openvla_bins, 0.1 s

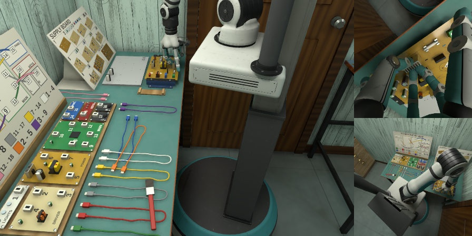R -18 -288 1346, 6 80 60, -100 1 9, 8, tips 0 -12 146, 100 -33 140, 7 10 146, -7 10 146, -100 -33 140. Base. Camera 1461, 1 -78 -62

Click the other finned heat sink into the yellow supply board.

128 129 129 128 128 128 0 128 128 128 128 128 128 128 128 128 128 128 128 128 128 128 128 128 128
